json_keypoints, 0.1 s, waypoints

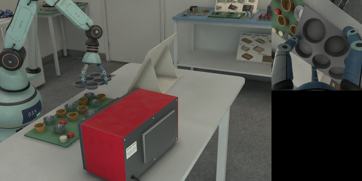R 330 134 868, 1 -33 -94, 0 94 -33, 134, tips 0 -57 152, 79 33 143, -77 31 144. Base. Camera 1295 -1247 1520, -42 82 -40, 90 43 -5
{"arm": {"points": [329.0, 173.3, 981.0, 329.6, 61.1, 892.9, 330.0, 206.9, 842.3], "thumb": [0.0, -57.3, 151.5], "index": [78.7, 33.0, 142.5], "middle": [-76.7, 31.4, 144.0]}, "base": [0.0, 0.0, 0.000]}

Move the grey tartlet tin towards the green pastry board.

{"arm": {"points": [325.7, 271.3, 961.1, 327.4, 166.2, 870.3, 326.0, 298.7, 824.9], "index": [45.6, 26.3, 149.8], "middle": [-42.3, 24.2, 151.0]}, "base": [-0.2, 0.1, 0.000]}
